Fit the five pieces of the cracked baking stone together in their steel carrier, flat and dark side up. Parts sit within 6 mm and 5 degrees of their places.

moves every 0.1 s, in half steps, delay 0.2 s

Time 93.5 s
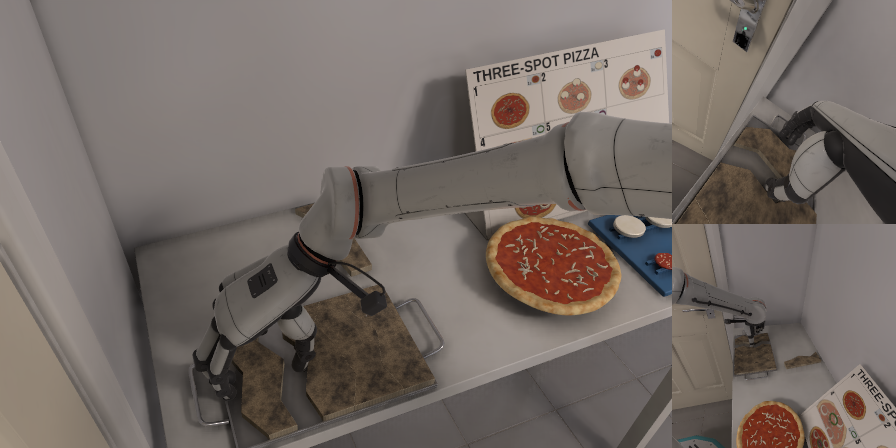C542 R471673363498600499406498467081t521517677i534621678m509617678r486558590l470556583e578562328

Rr500500503l500500501
Ri500499500
hold
R499498498
R497492497503500492500t500496500
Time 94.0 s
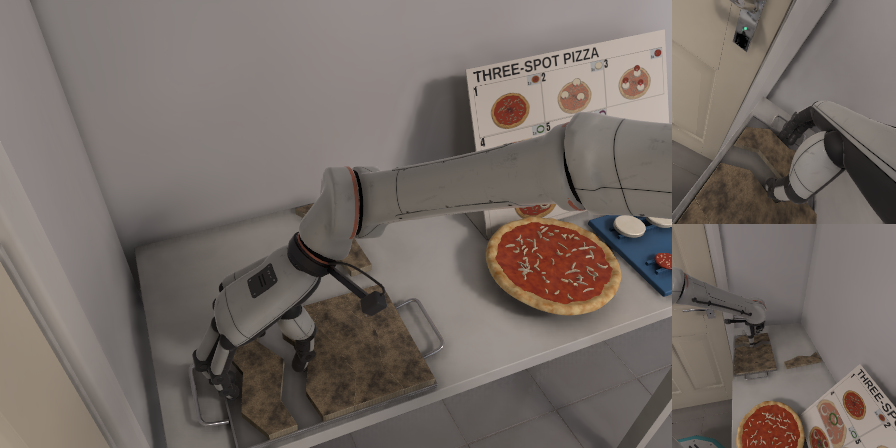C542 R471673363498600499406498467079t521517677i534617678m509617678r486557594l469556585e578562328

R494480496507500482500
R499476503509500479500
R511486517t500501500
R527496523t500502500
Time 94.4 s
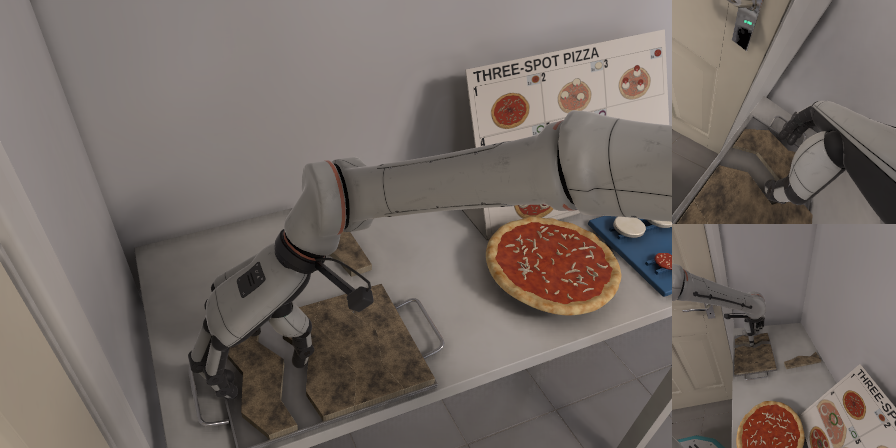C542 R470671363506600502406507467082t521514677i534617678m509617678r486557594l469556585e576563328

R540498522
R542498517
R543500514i500498500
R535502511
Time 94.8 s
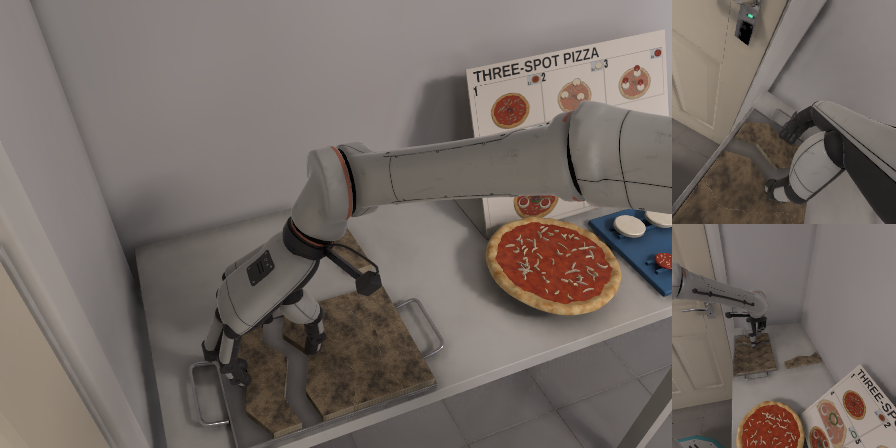C542 R477669368509600503406509467083t521515677i534619678m509619678r486557594l469556585e579562328

R523502508i500496500m500497500
R512502503i500496500
Ri500495500m499497500
Rm499497500
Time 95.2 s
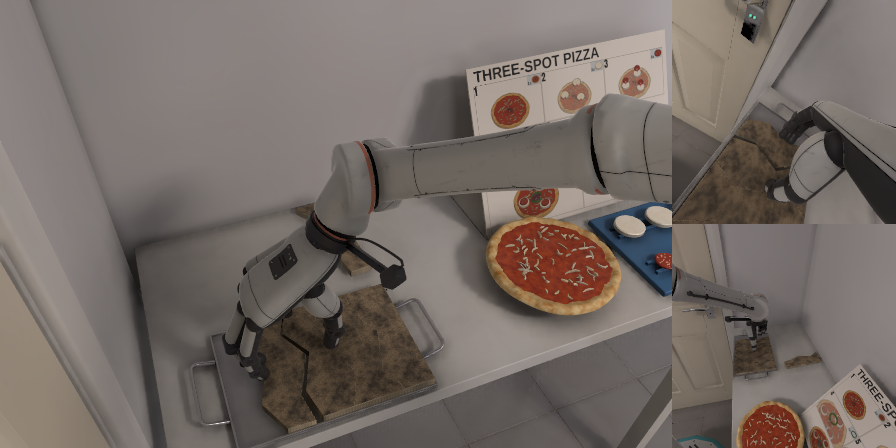C542 R482670369508600503406509467083t521515677i534620678m509619678r486557594l469556585e582560328

Ri500495500m499497500
hold
hold
R501504502501498497500m500498500
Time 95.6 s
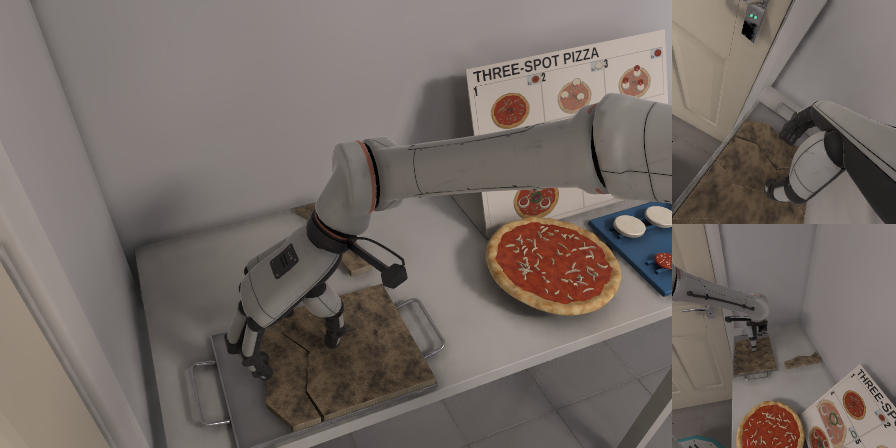C542 R482670369509600503406509467081t521515677i533617678m509617678r486557594l469556585e582560328

R501508502501494497500
R503508503
R506508504499494498500i500498501
R508508503
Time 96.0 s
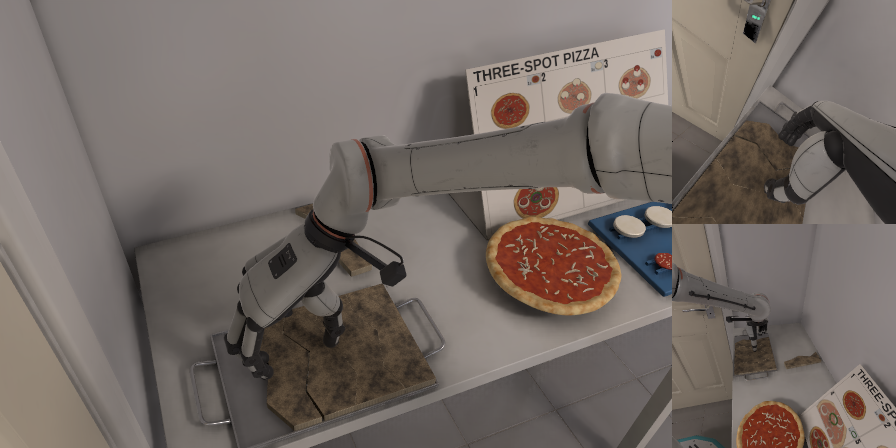C542 R482670370509600503407509465080t521515677i534616678m509616678r486557594l469556585e581561328

R507506501501498497500i500498501m500500499
R506508500503498497500
R504508500
R504508500
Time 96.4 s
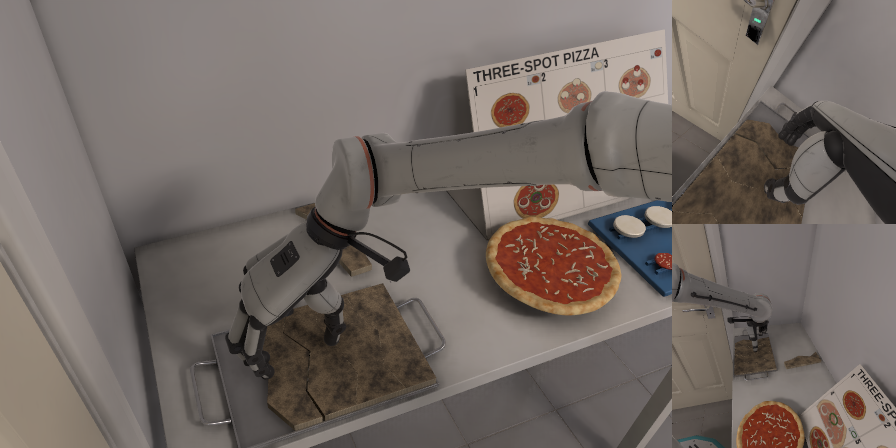C542 R482670370508600503408508463081t521515677i534617679m509617677r486557594l469556585e581561329

Rm501500500
R502508499i500497499
R492504491
R481500480502500495500
R479498461503500492500i501500500m499501501
R487498449505500491500i500502500
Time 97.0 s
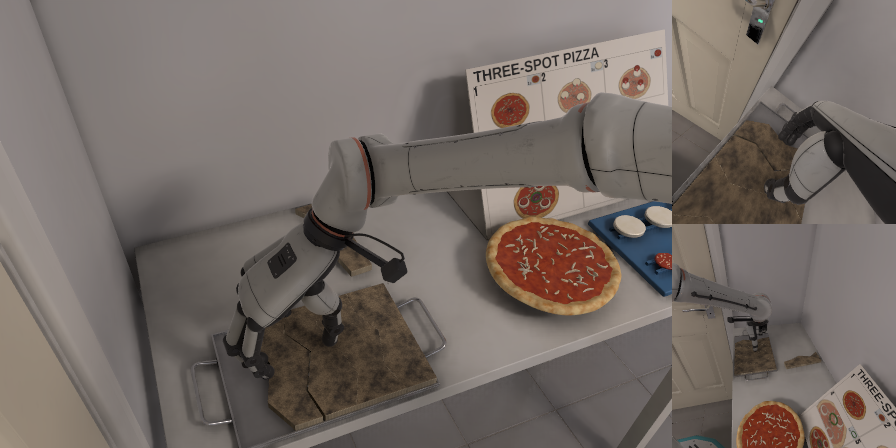C542 R481670369509600503408509462079t521515677i533614678m510616677r486557594l469556585e581561329

R502498449504500494500i500503500
R513500460
R517500478
R515498494
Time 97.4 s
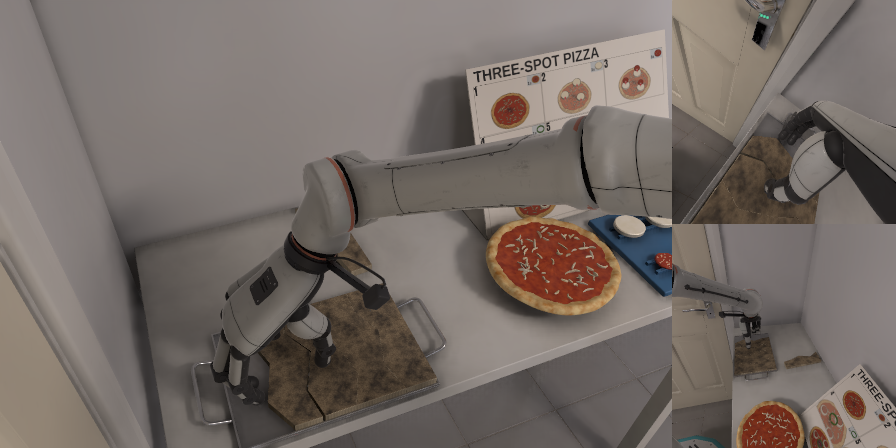C542 R480670359514599505408515463081t521515677i534616678m509617678r486557594l469556585e580560324

R512498503
R510500504
R510498502
Ri500499501
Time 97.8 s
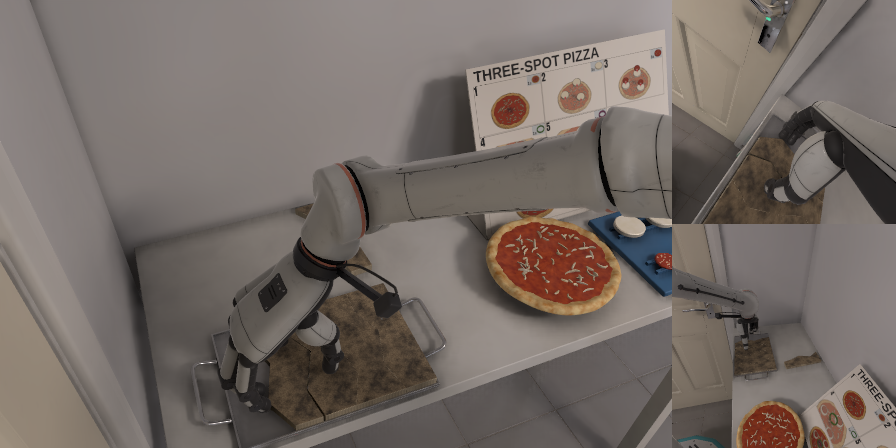C542 R482670358514599505408515463081t521515677i534618678m509617678r486557594l469556585e582559323

hold
hold
R500486500i499497500
R497474499t500501500i499500500
R499474503500504500500t500506500i500499500m500497500r500500499l501500499
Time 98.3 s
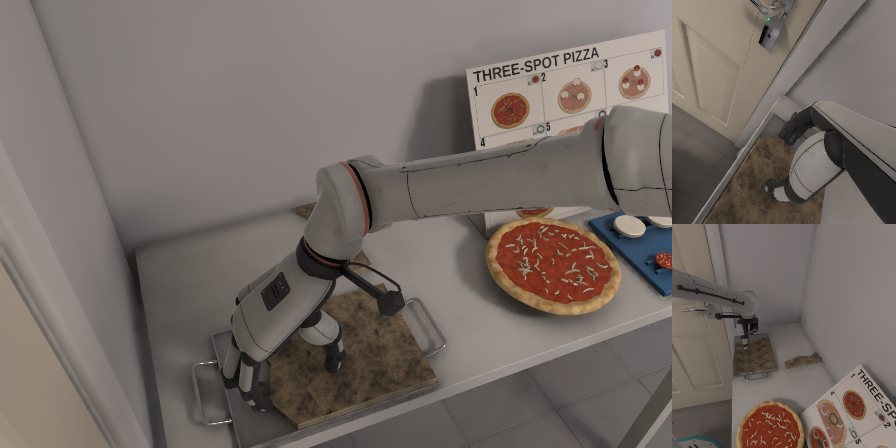C542 R483670358514599505408515463082t521515677i534619678m509617678r486557594l469556585e583559323

R504482514501510502500t500509500i500498500m500495499r500500496l501500497
R511484541502522506500t500501500i500499500m500499500r500500501l501500500
R516482565501536508500t500497500i500499500r500500502l500500501
R520486583502548510500
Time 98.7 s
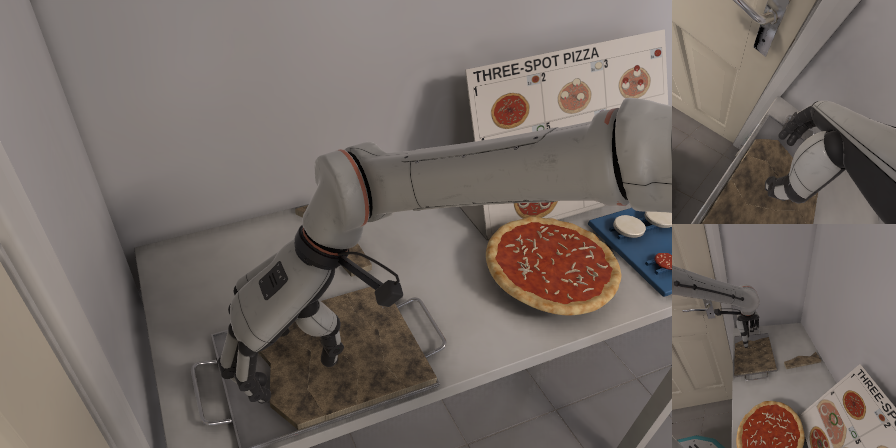C542 R482666360513599505407514466074t521521677i534617678m509615678r486557592l470556583e584558322

R524494592504554509500
R526500598504556509500
R524498598502556510500
R524498598502558510500
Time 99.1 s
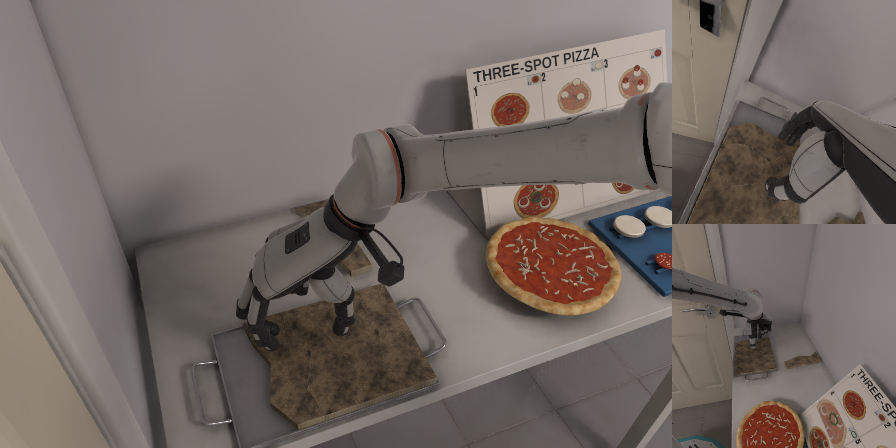C542 R487663379508600502400508504077t521518677i533616678m509616678r486557594l470556584e590556323

R523498596503556507500
R523498595502556506500
R520498594503554503500
R520498589503552501500
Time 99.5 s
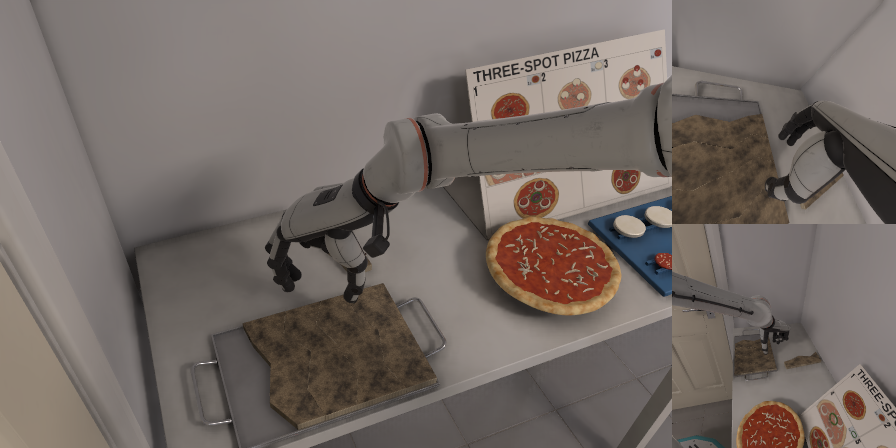C542 R491663398502600499409502541077t521518677i533616678m509616678r486557594l470556584e591556325

R519500585504550500500
R519498585504552500500
R519498585504552498500
R517498575504554498500
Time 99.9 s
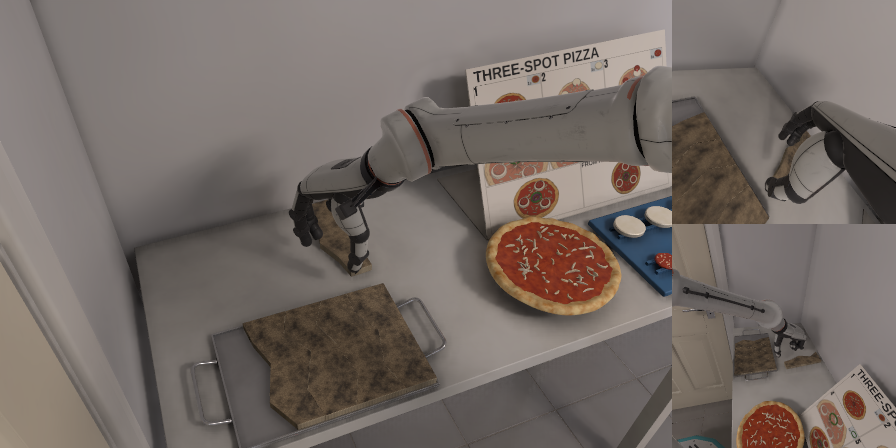C542 R495663418500600498432501573077t521518677i533616678m509616678r486557594l470556584e589559330

R512500554504556498500
R507498532506558498500
R503498512509556501500
R502498499511558506500
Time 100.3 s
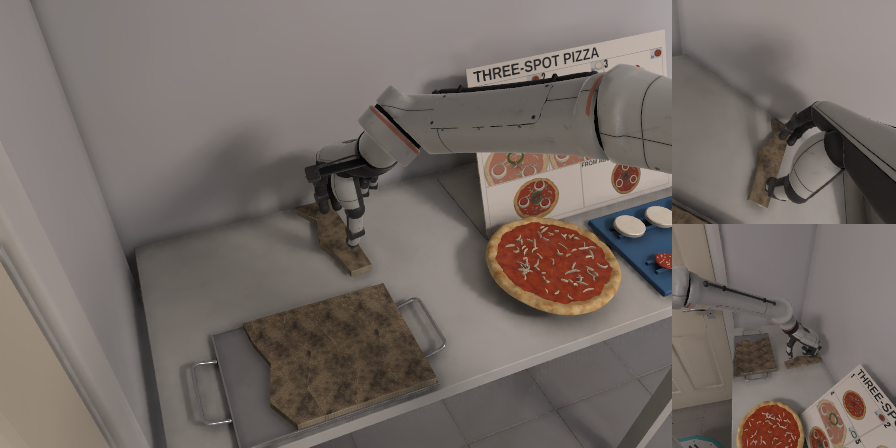C542 R499664434499600498472501596077t521518677i533616678m509616678r486557594l470556584e582564336

R501498493515558511500
R503498492517558515500
R503502492516556517500
R504502494513556521500
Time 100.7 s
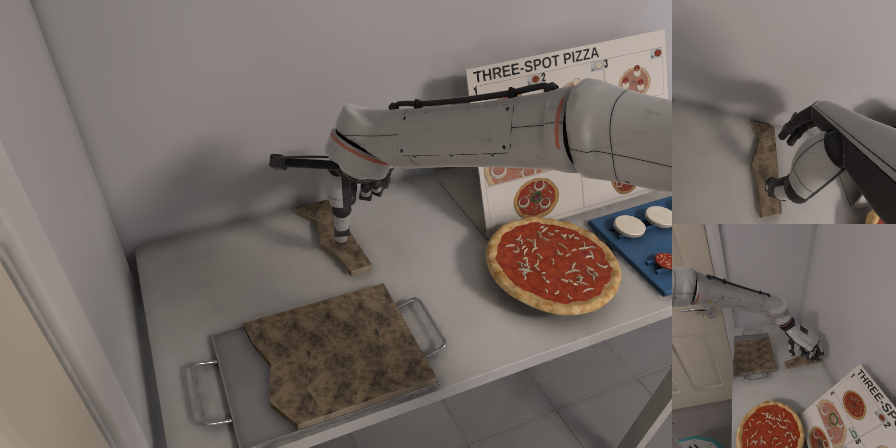C542 R499663435494600506511494599077t521518677i533616678m509616678r486557594l470556584e578565335

R502502495511554521500
R502504495510554524500
R503514492508550525500
R502516495507540521500
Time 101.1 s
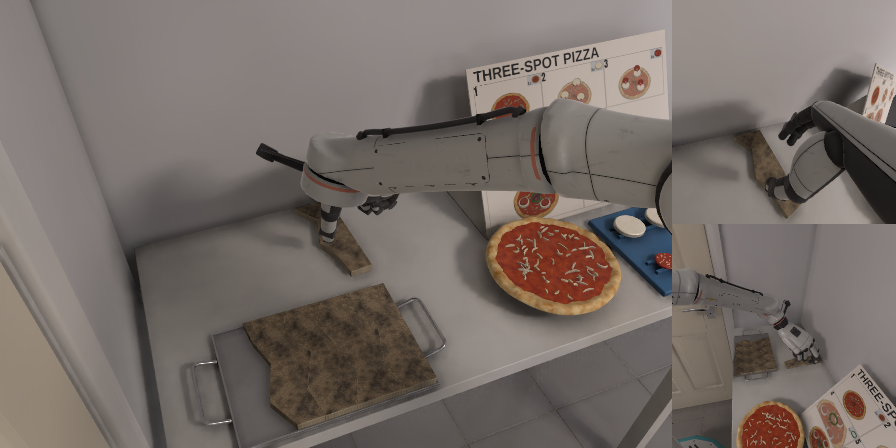C542 R499663435483596521552490585077t521518677i533616678m509616678r486557594l470556584e574567334

R503512497504526514500
R501508497500514506500
R502504499499506503500
hold
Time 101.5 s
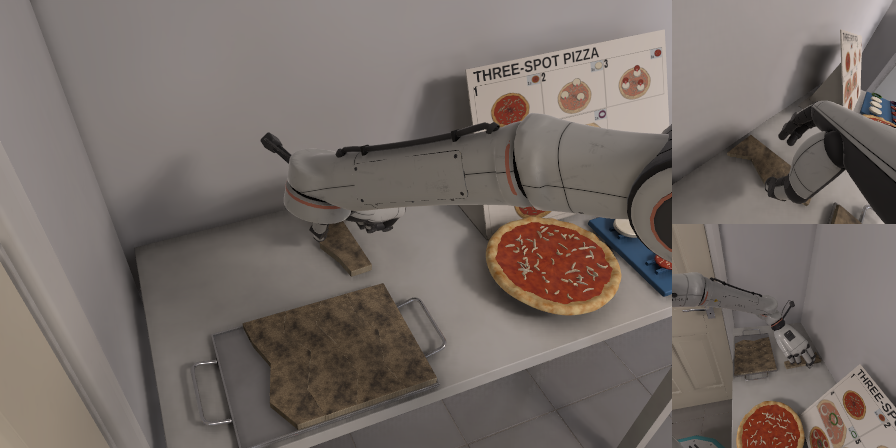C542 R499666435476592532576497565077t521518677i533616678m509616678r486557594l470556584e570570335

hold
R501498497500500500500
hold
hold
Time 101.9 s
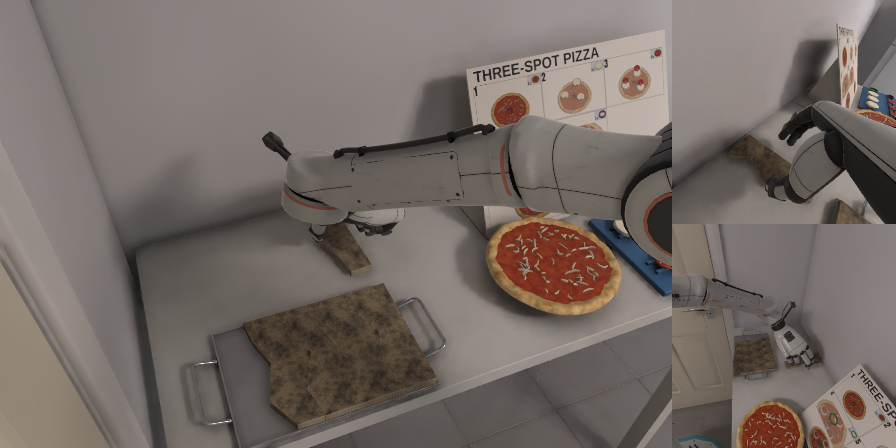C542 R499667435476592533578498563077t521518677i533616678m509616678r486557594l470556584e569570335

R495500498
R488500497
R488500497500502500500
R490498498
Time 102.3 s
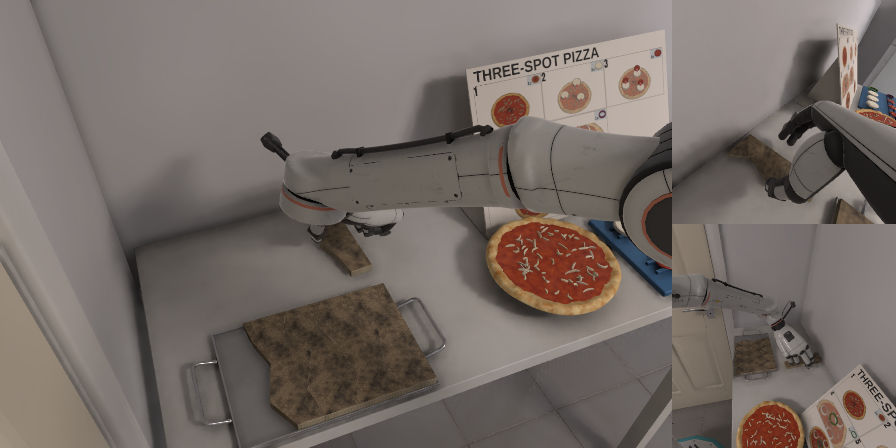C542 R498667435476591533578498563077t521518677i533616678m509616678r486557594l470556584e569570335

R492498497
R497498497
hold
hold
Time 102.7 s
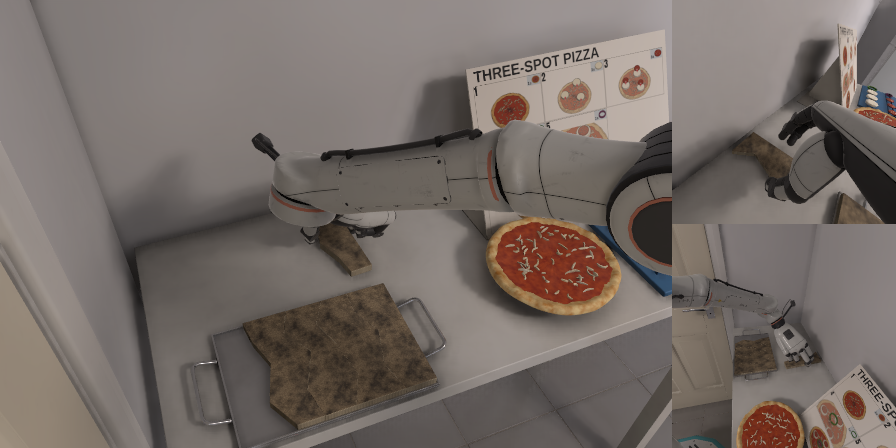C542 R496667434477592533578498562077t521518677i533616678m509616678r486557594l470556584e567572335

R499500503494500496500
R495502504483500485500
R492506508474502479500
R492508508471502478500
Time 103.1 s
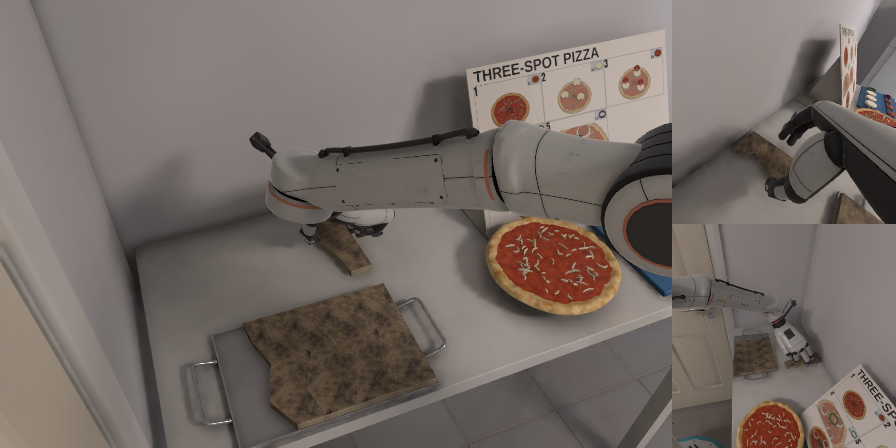C542 R495667434481594527578498562077t521518677i533616678m509616678r486557594l470556584e565575337

R494508507471500478500
R494506507471500478500
R497510503478500483500
R500512500
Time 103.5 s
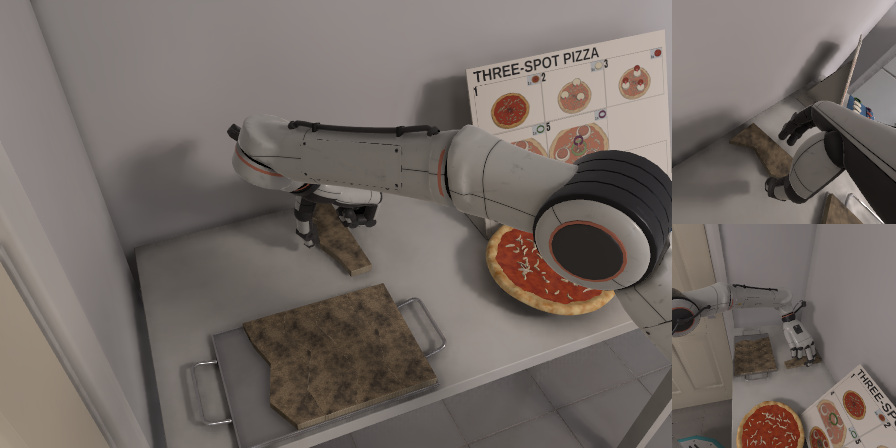C542 R495669435496600508579498562077t521518677i533616678m509616678r486557594l470556584e558585344

R502510499
R502506499
R502510499
R502510499
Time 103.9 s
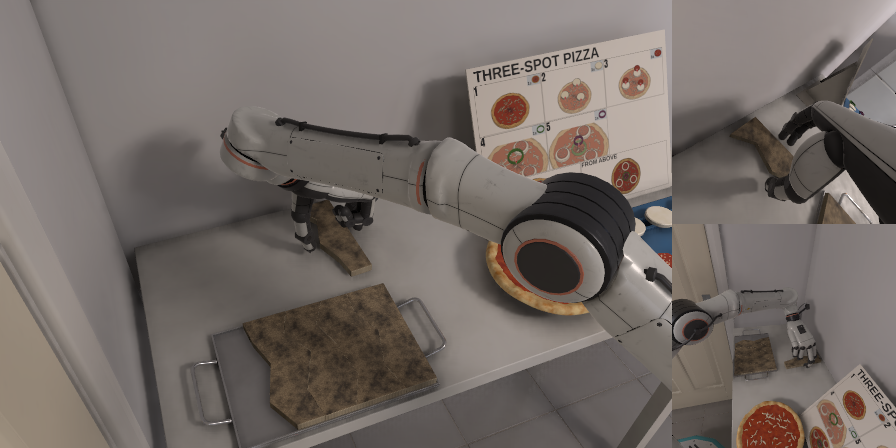C542 R495672435501600501579498562077t521518677i533616678m509616678r486557594l470556584e553595348

R502510499
R502508499
R502510499
R502498499
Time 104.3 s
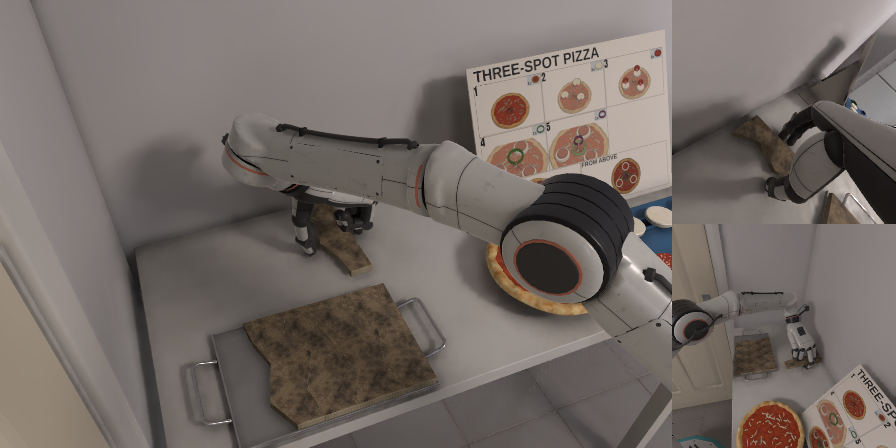C542 R495674435501600501579498562077t521518677i533616678m509616678r486557594l470556584e553595348

hold
hold
R501498497
hold
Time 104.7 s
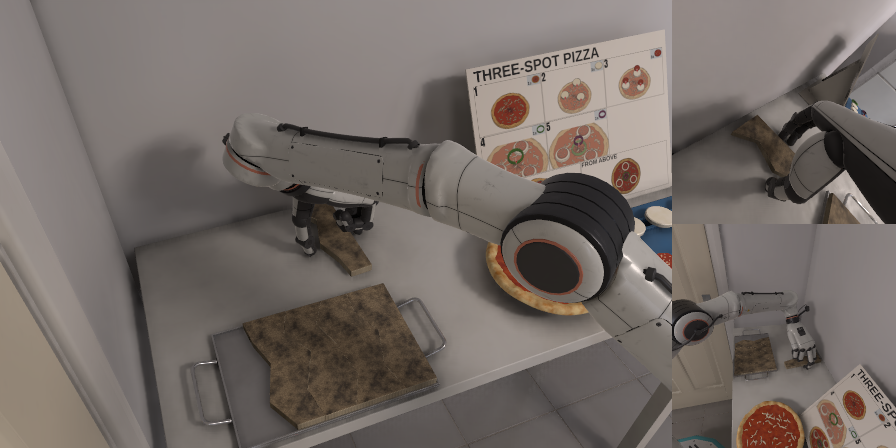C542 R495674435501600501579498562077t521518677i533616678m509616678r486557594l470556584e553595349

hold
Rt500503500i500497500m500496500
Rt500505500i500495500m500495500
Ri500500499m500495500
Rt500504500m500495500
Rt500504500i500502500m500495500
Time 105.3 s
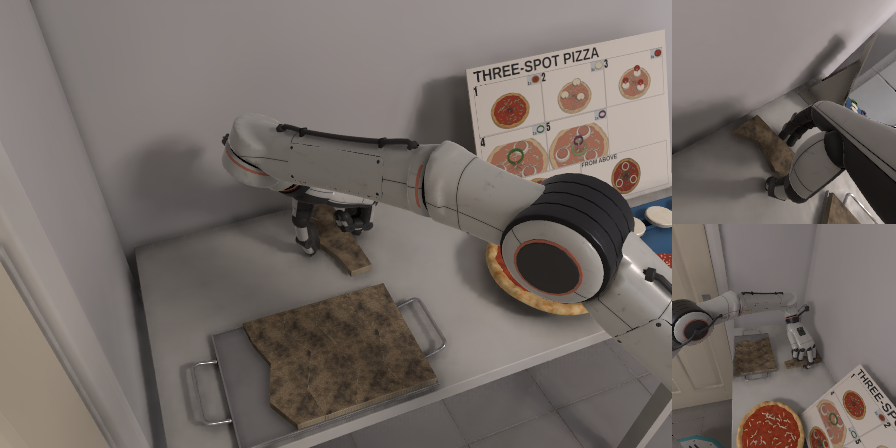C542 R495674435501600501579498562073t521520677i534615679m509612678r486557594l470556584e553595348

Rt500504500m500495500
Rt500504500m500499500
Rt500504500
Rt500504500
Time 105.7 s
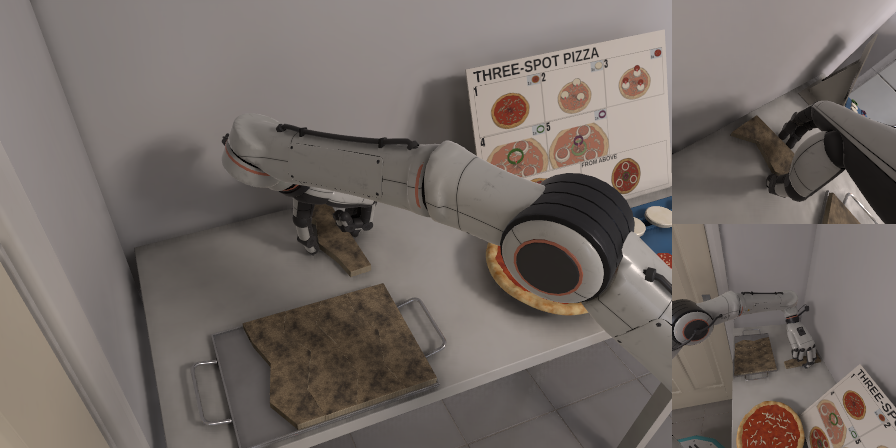C542 R495674435501600501579498562066t521525677i534616678m509607678r486557594l470556584e553595348

Rt500504500
Rt500504500
hold
Rt500505499i500497500m500496499r500500499
Rt501516497i499491499m500490497r500500496l500500497
Rt502526494i499486499m500485496l501500496
Rt502528493i499487498m500485495r500500496l501501496
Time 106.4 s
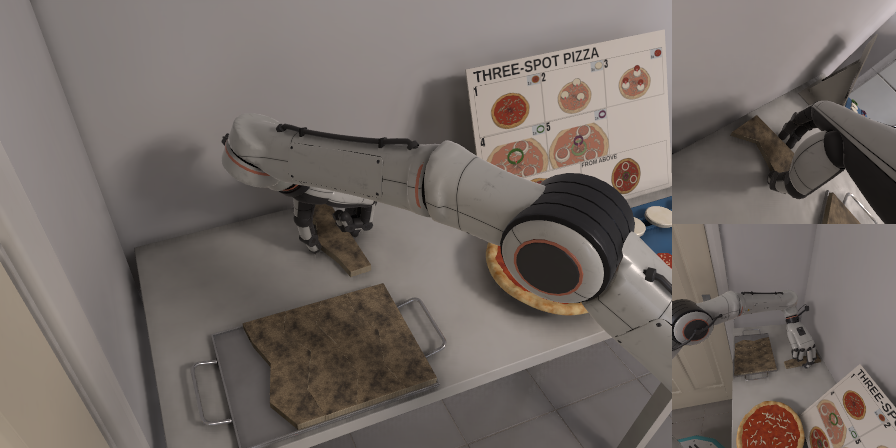C542 R494674435501600501578498562061t522529677i534615678m509607678r486557594l470556584e553595348

R502496499t502529493i499486499m500484496r500500496l501501496
R502488499t502529493i499487498r500500496
R502476499r500501496l501501497
R500458496500496500500r500501496l500501497
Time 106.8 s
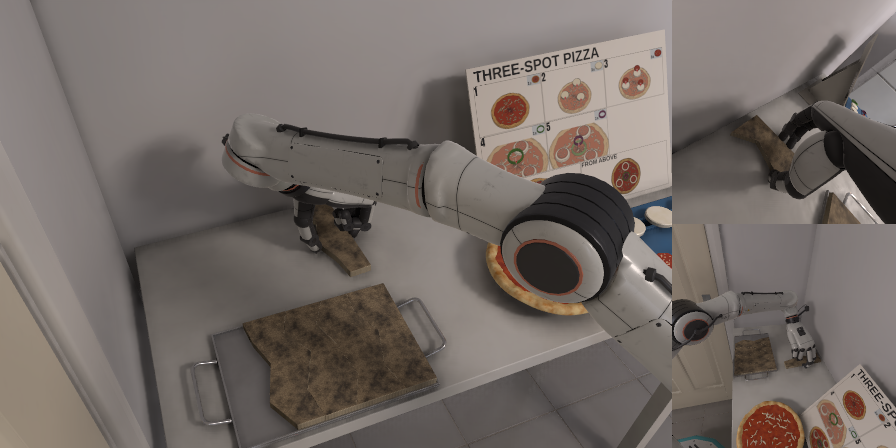C542 R494674435501600501579498562057t522531676i533612678m509606678r486557588l470557579e553595348

R498450490500488500500
R491450480500476500500r499501496l500501497
R487460469499462498500
R483476459500452500500
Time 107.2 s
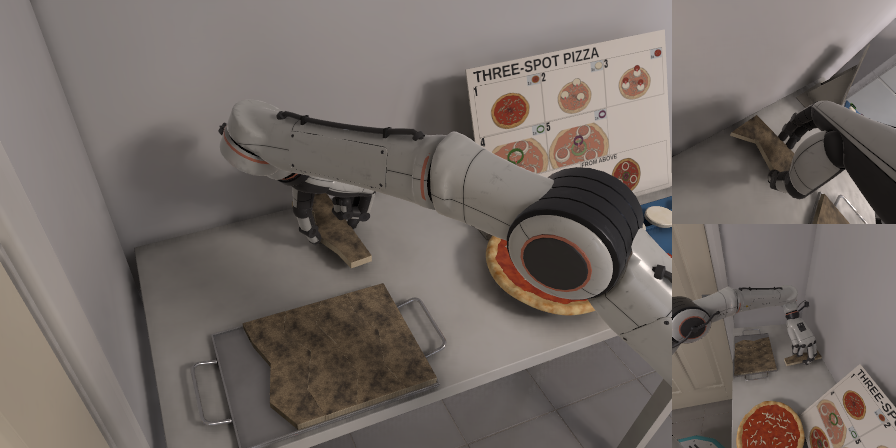C542 R494666433501600501574498567057t522531676i533612678m509605678r486558583l470558575e556589345

R481490456500448500500r500502498l500501498
R481494454498444501500
R480496452499444503500
R482496451499444503500
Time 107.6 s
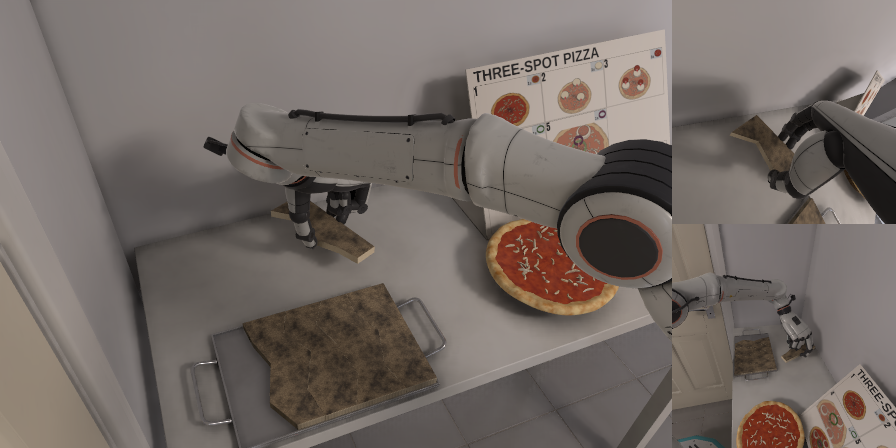C542 R490663425502600501546498589057t522531676i533612678m509605678r486560580l469559573e564575336

R482496453499444503500
R481494454499444503500
R481496456499446503500
R481496454499444503500
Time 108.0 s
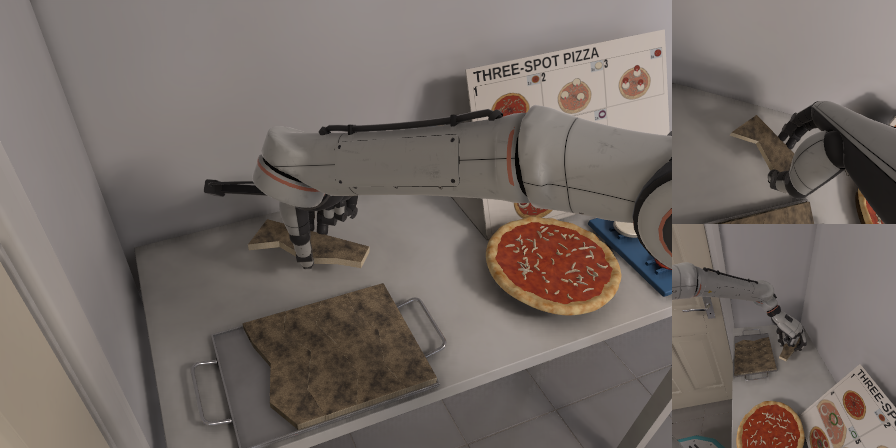C542 R485662415501600501504499600057t522531676i533612678m509605678r486560580l469559572e573565329

R481496454499444503500
R481496456499446503500
R481496456496446502500
R480496458496446502500
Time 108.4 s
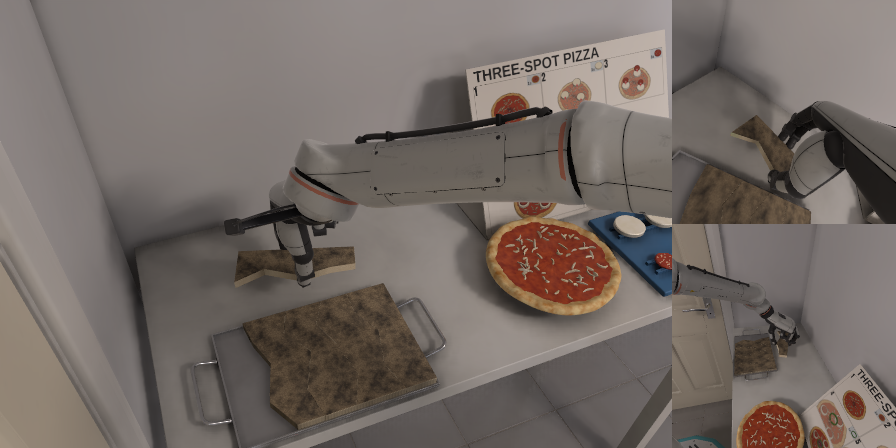C542 R480662405501600501462500593057t522531676i533612678m509605678r486560580l469559572e580561325

R481494460497446503500
R484494463498450505500
R485496465499454503500
R485498465499456503500
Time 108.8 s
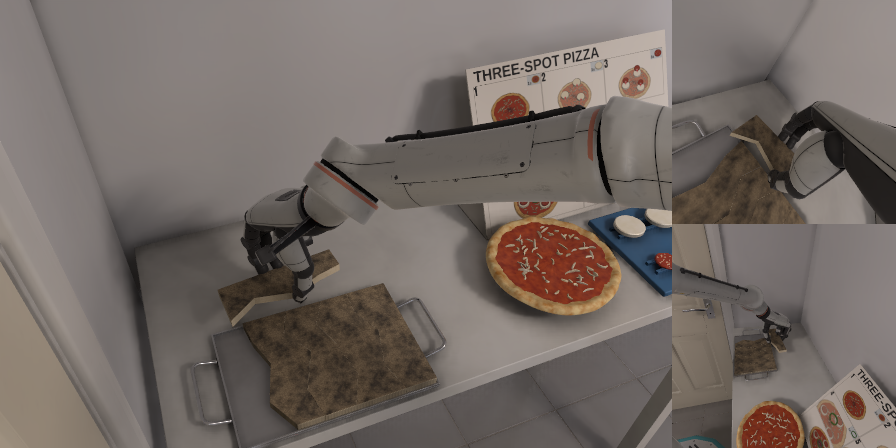C542 R476662397502600500432501573057t522531676i533612678m509605678r486560580l469559572e582559324

R483496466497456503500
R484494468497456503500
R483496464496454502500
R481498460496450502500
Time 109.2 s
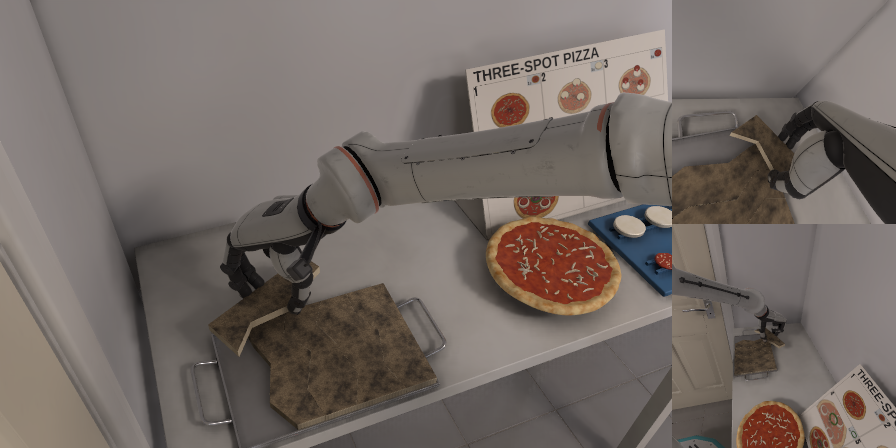C542 R473663389501600501411500545057t522531676i533612678m509605678r486560580l469559572e583559325

R480498458496446502500
R479496457497446503500
R479496455495444504500
R479496455494444502500
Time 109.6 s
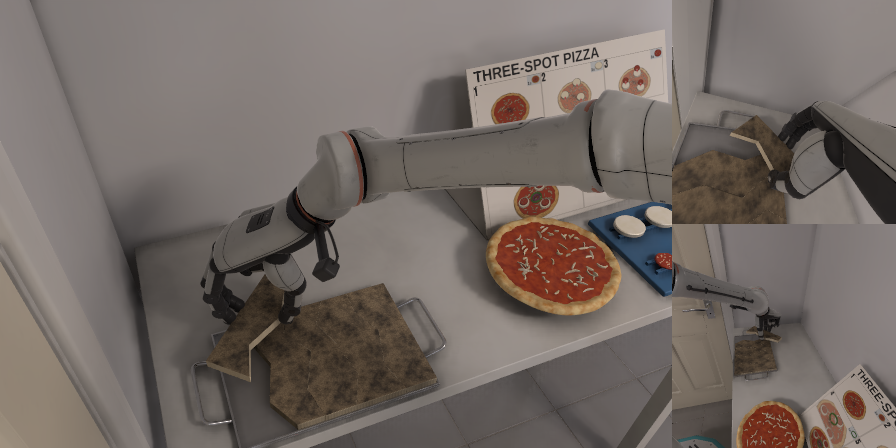C542 R468662380501600501400501504057t522531676i533612678m509605678r486560580l469559572e579562328

R479500455496444502500
R479506457496446502500
R484514461496454502500
R488522472496466502500
